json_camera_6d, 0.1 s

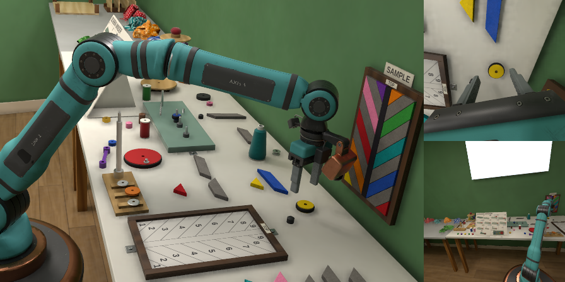R 235 108 1326, -9 91 41, 76 -21 62, 65. Base. Camera 690, 8 -91 -41
{"arm": {"position": [0.235, 0.108, 1.326], "rotation": [-0.645, -0.368, 0.669, 0.759, -0.208, 0.617], "gripper": 0.065}, "base": [0.000, 0.000, 0.000]}

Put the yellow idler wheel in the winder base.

{"arm": {"position": [0.242, 0.129, 1.331], "rotation": [-0.645, -0.364, 0.672, 0.759, -0.210, 0.616], "gripper": 0.065}, "base": [0.000, 0.000, 0.000]}
